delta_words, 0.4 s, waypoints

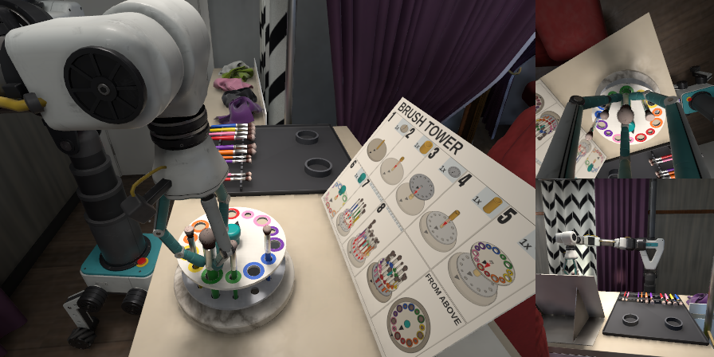R -82 336 290, 4 100 5, -61 -1 79, 12, tips 0 -11 198, 13 8 199, -10 6 199. Base. Camera 466, 0 56 83, 100 0 0

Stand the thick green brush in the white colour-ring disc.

R down 4 tipaway 0 open 1t500499500i501500500m499500500 B500500500
